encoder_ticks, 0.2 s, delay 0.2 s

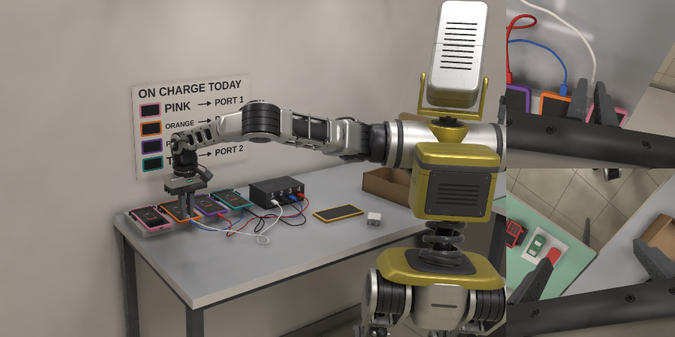R joints 0 125 30 120 -45 94 -139, 290 -281 1139, 0 0 -100, 0 100 0, 110. L joints 62 132 -94 88 111 -67 -8, 46 670 905, 0 -1 -100, -66 75 -1, 11. Torso joints 380. Base. Camera -1275 361 1518, 94 9 -33, 10 -99 2
2053,3471,2389,3416,1537,3116,471,110,2758,3553,981,3047,3313,1283,1957,11,380,0,0,2048

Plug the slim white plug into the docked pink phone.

2052,3472,2389,3416,1537,3116,471,110,2836,3464,877,2840,3335,1289,1800,0,380,0,0,2048
